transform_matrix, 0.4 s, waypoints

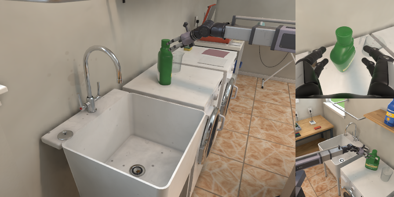R 520 -730 1119, 35 -78 -53, -91 -40 -1, 94, tips 18 -55 146, 18 55 147, -18 55 147, -18 -55 147. Camera 1083 472 1462, -27 -83 -48, -95 30 1
matrix: 0.206 -0.915 0.347 0.520 -0.484 -0.404 -0.777 -0.730 0.851 -0.008 -0.526 1.119; gripper: 0.094; thumb: 0.018 -0.055 0.146; index: 0.018 0.055 0.147; middle: -0.018 0.055 0.147; ring: -0.018 -0.055 0.147

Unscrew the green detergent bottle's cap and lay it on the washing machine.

matrix: 0.209 -0.918 0.336 0.532 -0.483 -0.396 -0.781 -0.753 0.851 0.001 -0.526 1.119; index: 0.018 0.055 0.146; middle: -0.018 0.055 0.146; ring: -0.018 -0.055 0.146
